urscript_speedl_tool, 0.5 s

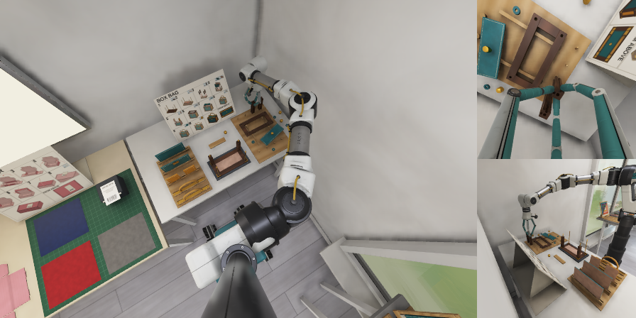R 90 1051 773, 0 100 0, -50 0 86, 16, tips 0 -11 200, 14 8 200, -14 8 200. Base. Camera 1156, 0 93 36, 100 0 0

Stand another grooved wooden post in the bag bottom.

speedl(in_tool([0.012, -0.014, -0.076, 0.00, 0.00, 0.18]), a=5)
rq_move(252)
set_thumb([0.000, 0.000, 0.000])
set_index([0.000, 0.000, 0.000])
set_middle([0.000, 0.000, 0.000])
set_base([0.000, 0.000, 0.000])
